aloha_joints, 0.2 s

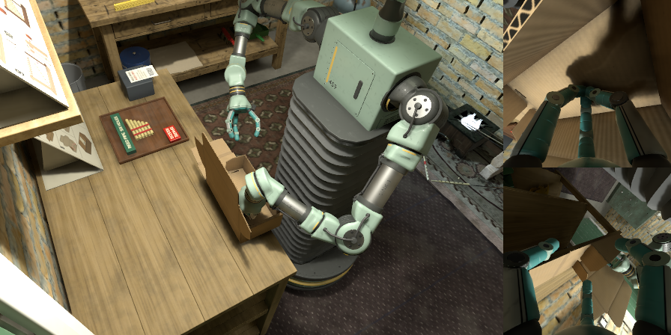R joints 8 78 -60 120 -48 18 64, 294 -232 850, 29 78 -55, -1 58 81, 94, tips 0 -55 146, 47 27 146, -47 28 147. L joints 41 22 -58 102 90 -110 5, 432 38 817, -1 -26 -96, 4 96 -26, 0, tips 0 4 145, 6 -5 146, -5 -5 147. Torso joints 421. Base. Camera 791 547 1860, -36 -49 -79, -86 51 7
[0.710, 0.385, -1.015, 1.774, 1.570, -1.928, 0.087, 0.00, 0.000, 0.004, 0.145, 0.006, -0.005, 0.146, -0.005, -0.005, 0.147, 0.141, 1.367, -1.043, 2.090, -0.844, 0.311, 1.120, 0.66, 0.000, -0.055, 0.146, 0.047, 0.027, 0.146, -0.047, 0.028, 0.147, 0.421, 0.000, 0.000, 0.000]

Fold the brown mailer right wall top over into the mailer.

[0.699, 0.378, -1.018, 1.755, 1.555, -1.921, 0.072, 0.23, 0.000, -0.018, 0.131, -0.024, 0.014, 0.121, 0.024, 0.014, 0.120, -0.248, 1.316, -0.742, 2.022, -0.412, 0.354, 0.730, 0.66, 0.000, -0.054, 0.146, 0.047, 0.028, 0.146, -0.048, 0.028, 0.147, 0.421, 0.000, 0.000, 0.000]
